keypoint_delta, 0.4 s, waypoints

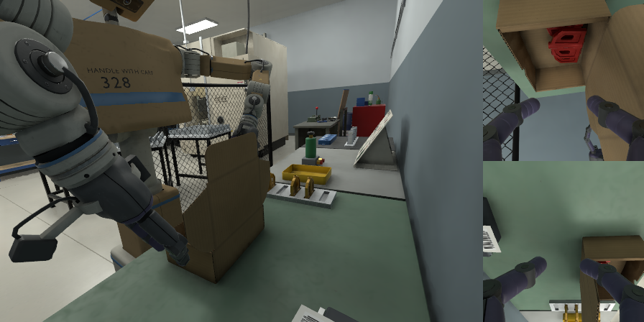R -114 185 255, 26 91 34, -80 0 60, 34, tips 0 -26 146, 0 25 147. L -32 183 622, -31 69 -65, 85 -10 -52, 49, tips 0 33 146, 0 -33 147. Base. Camera 377, -2 26 97, 100 8 0

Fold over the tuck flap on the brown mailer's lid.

R500500500504500498497500504t500500500i500500499 L599469535458411458451397465t500500500i500500500 B500500500
